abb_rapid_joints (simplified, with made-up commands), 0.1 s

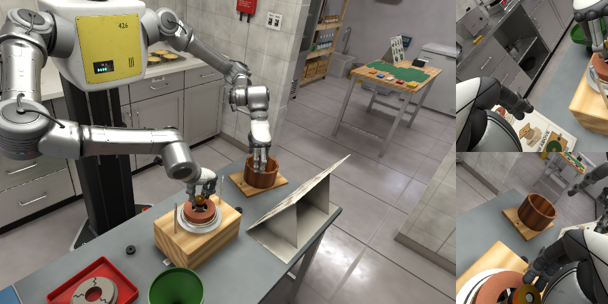R joints 66 38 -79 95 92 -45 -33, 600 -4 213, 1 -1 -100, -9 100 -1, 36, tips 14 25 134, 26 77 136, 7 77 135, -11 44 65. L joints 29 53 -38 116 49 -63 20, 618 239 264, 0 0 -100, -82 57 0, 104, tips 9 10 133, 26 -113 135, 7 -113 135, -11 -43 72. Torso joints 889. Base. Camera 1096 -488 865, -53 64 -56, 72 68 10
T_ROB_R: MoveAbsJ [65.8,37.8,-78.9,95.3,91.8,-44.9,-33.5], v10, fine, tool0;
T_ROB_R: g_MoveTo 36.2;
T_ROB_R: Set_thumb [14.3,24.6,134.2];
T_ROB_R: Set_index [25.6,77.1,135.7];
T_ROB_R: Set_middle [6.7,76.9,135.0];
T_ROB_R: Set_ring [-10.7,44.5,65.2];
T_ROB_L: MoveAbsJ [29.5,52.9,-38.2,115.5,48.6,-62.8,19.6], v10, fine, tool0;
T_ROB_L: g_MoveTo 103.7;
T_ROB_L: Set_thumb [8.8,10.1,133.0];
T_ROB_L: Set_index [25.7,-112.8,134.7];
T_ROB_L: Set_middle [7.0,-113.1,135.4];
T_ROB_L: Set_ring [-11.2,-43.4,71.8];
Set_torso [888.8];
Set_base [0.0,0.0,0.0];

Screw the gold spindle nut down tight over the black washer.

T_ROB_R: MoveAbsJ [67.7,30.7,-73.9,81.2,108.6,-64.1,-69.1], v600, fine, tool0;
T_ROB_R: g_MoveTo 36.6;
T_ROB_R: Set_thumb [13.9,24.5,134.2];
T_ROB_R: Set_index [25.4,77.1,135.6];
T_ROB_R: Set_middle [6.5,76.8,135.0];
T_ROB_R: Set_ring [-10.7,43.5,70.2];
T_ROB_L: MoveAbsJ [29.4,53.0,-38.2,115.5,48.7,-62.7,19.5], v10, fine, tool0;
T_ROB_L: Set_thumb [8.3,10.8,133.0];
T_ROB_L: Set_index [25.5,-113.2,134.8];
T_ROB_L: Set_middle [7.0,-113.0,135.4];
T_ROB_L: Set_ring [-11.2,-43.4,71.7];
Set_base [0.0,-0.1,0.0];
